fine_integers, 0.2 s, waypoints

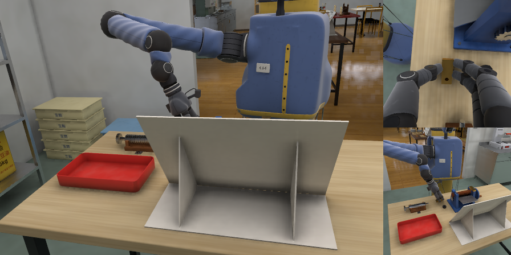R 665 -152 34, -8 41 -91, 98 21 1, 20, tips 0 -21 176, 15 22 178, -15 22 178. Camera 1589 312 492, -82 -43 -38, -44 89 -7
66528,-15249,3401,-17528,-21620,-3910,2003,0,-2099,17608,1517,2150,17779,-1517,2157,17783

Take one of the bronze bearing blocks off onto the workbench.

66532,-15260,3283,-17528,-21617,-3903,651,0,-1904,17561,1517,1999,17729,-1517,2007,17733
